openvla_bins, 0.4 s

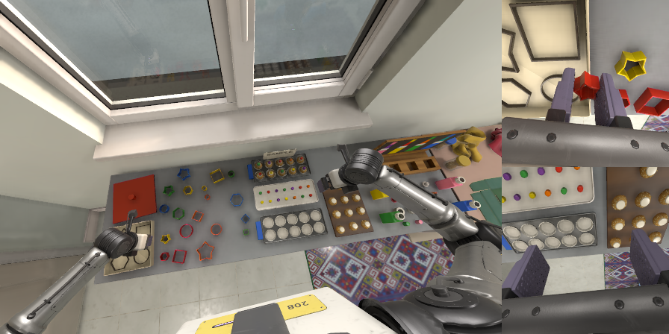R 301 61 623, 0 36 93, 98 -19 7, 94. L -437 304 714, 0 36 93, 100 4 -1, 26. Head -12 69. Camera 839, 0 -36 -93

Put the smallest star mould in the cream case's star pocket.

128 128 128 128 128 128 255 55 129 133 128 133 138 63 128 128
